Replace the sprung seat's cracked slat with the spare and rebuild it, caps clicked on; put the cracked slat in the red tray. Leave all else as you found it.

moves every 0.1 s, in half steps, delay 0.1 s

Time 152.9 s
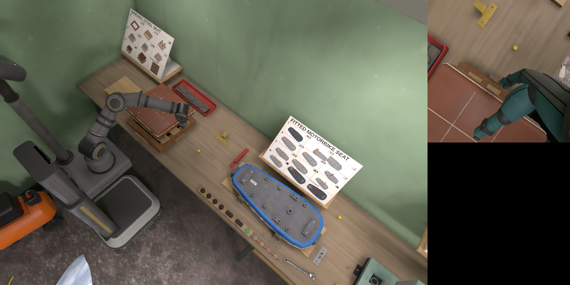C559 R471822484460561568541578453080t513490603i518589604m504590605e399762462

R491484542493462483500
R488496548495458487500
R485502550497456488500
R484504552497456488500
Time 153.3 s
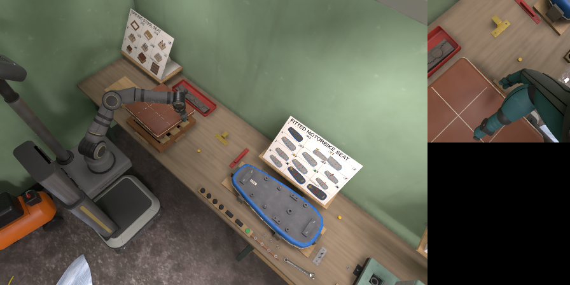C559 R469818491454570554559570459080t513490603i518589604m504590605e395761464

R483506554497456488500
R483506554497456488500
R481506553497456488500
R481506553499456488500
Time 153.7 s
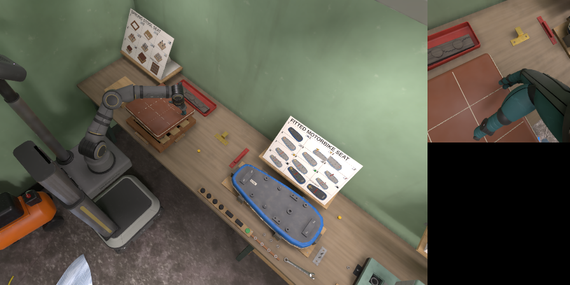C559 R466819500447575539573564476080t513490603i518589604m504590605e394762466

R481506553496456489500e494516517
R481506553497458488500e496516518
R480506555497458488500e494518517
R480506555499458488500
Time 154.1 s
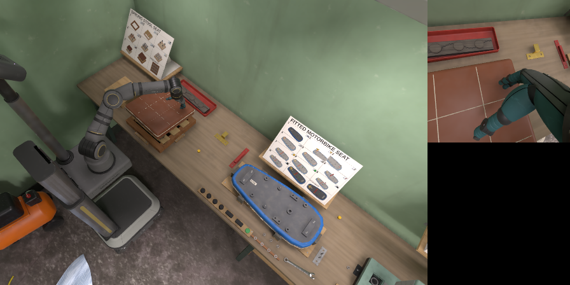C559 R462820509444580522581558497080t513490603i518589604m504590605e393765468

R481506553497456488500
R481506553497456488500
R479506552497456488500
R478506554497456488500
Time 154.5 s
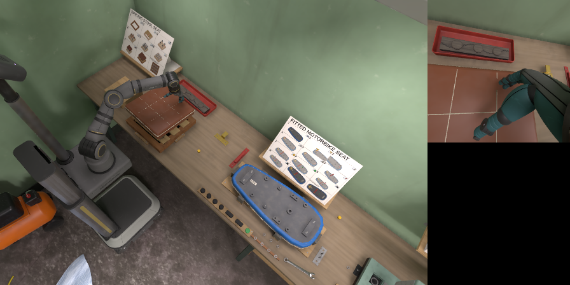C559 R458822519447585505584552518080t513490603i518589604m504590605e393768471

R478506554497456488500
R479506552497458488500
R479506552499458488500
R479508552499456488500
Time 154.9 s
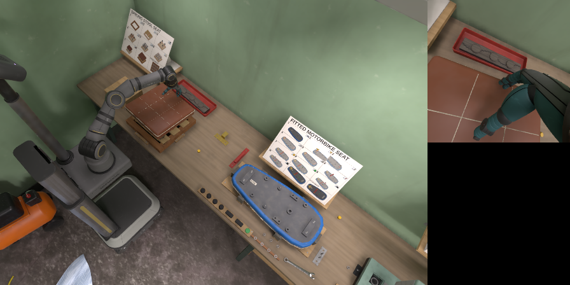C559 R455823528454588489579546540080t513490603i518589604m504590605e394772473

R478508551497456488500
R478508550497458488500
R480512546496460489500
R484522537499468493500
